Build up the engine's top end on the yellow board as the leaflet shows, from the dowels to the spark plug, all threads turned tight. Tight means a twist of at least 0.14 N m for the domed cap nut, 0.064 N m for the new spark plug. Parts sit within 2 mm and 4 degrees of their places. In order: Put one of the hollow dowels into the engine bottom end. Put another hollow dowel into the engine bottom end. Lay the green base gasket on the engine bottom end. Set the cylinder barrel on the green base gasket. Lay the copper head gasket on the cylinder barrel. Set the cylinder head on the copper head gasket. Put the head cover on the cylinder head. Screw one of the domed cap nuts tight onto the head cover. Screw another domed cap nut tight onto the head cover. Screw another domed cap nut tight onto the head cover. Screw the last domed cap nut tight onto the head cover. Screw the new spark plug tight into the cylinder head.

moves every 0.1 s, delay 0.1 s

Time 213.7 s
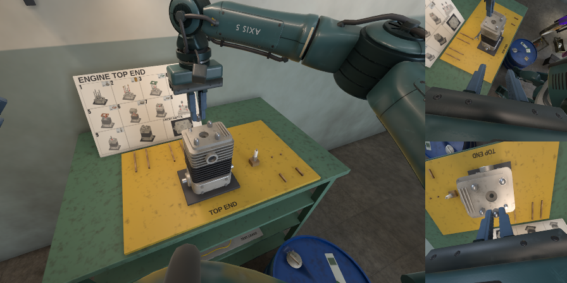C541 R487568346501600498411500455012e556523317 L439529292553574541561500421039e364531229 E493541

R490509500501484501500
R494507500501490500500
R497504499500495500500
hold
hold
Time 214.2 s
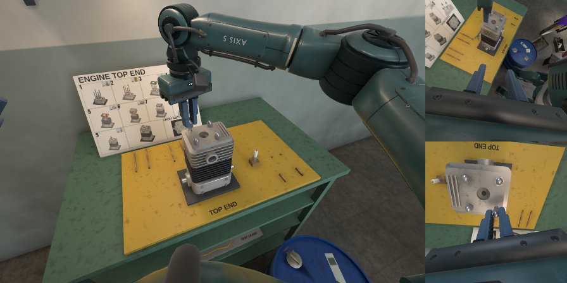C541 R483572346500600499423499437012e552525317 L439529292553574541561500421039e364532229 E493541

R499502501
R499504501501500500500
R499505500
R500504500
R500505500
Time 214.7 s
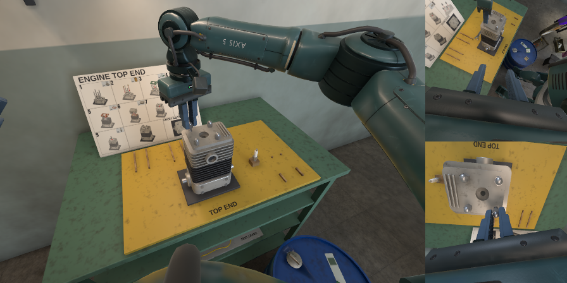C541 R483573346500600499423499436012e552526318 L439529292553574541561500421039e364532229 E493541

R500505500500504500500
R500504500500523500500
R500502500500544500500
R500502500500554500500e500493499
R500502500500557500500
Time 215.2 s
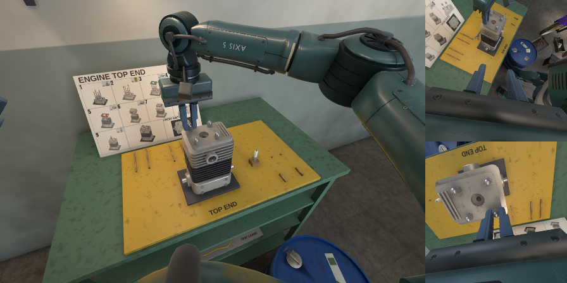C541 R483575346500600500404500474012e552526318 L439530292553574541561500421039e364532229 E493541

R500502500500557500500
R499502500500557500500
R499502500500557500500
R499502500500557501500
R499502500500557501500
